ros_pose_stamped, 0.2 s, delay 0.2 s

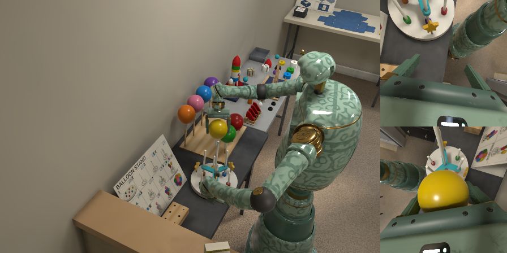R 464 -33 268, -17 42 -89, 93 37 -1, 98. L 363 305 142, -9 -48 -87, -98 18 0, 110. Base. Camera 161 1460 1497, 23 -75 -62, -95 -32 4
right_pose: {position: {x: 0.4641, y: -0.0326, z: 0.2675}, orientation: {x: -0.547, y: -0.804, z: -0.126, w: 0.194}}
right_gripper: {position: 0.0980}
left_pose: {position: {x: 0.3633, y: 0.3046, z: 0.1421}, orientation: {x: 0.618, y: -0.744, z: 0.161, w: 0.197}}
left_gripper: {position: 0.1099}
base: {forward: 0.0000, left: 0.0000, turn_left: 0.000}

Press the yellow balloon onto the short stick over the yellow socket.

right_pose: {position: {x: 0.4578, y: 0.0090, z: 0.2312}, orientation: {x: -0.550, y: -0.803, z: -0.131, w: 0.190}}
right_gripper: {position: 0.0860}
left_pose: {position: {x: 0.3631, y: 0.3044, z: 0.1423}, orientation: {x: 0.618, y: -0.744, z: 0.161, w: 0.197}}
base: {forward: -0.0002, left: 0.0001, turn_left: 0.000}
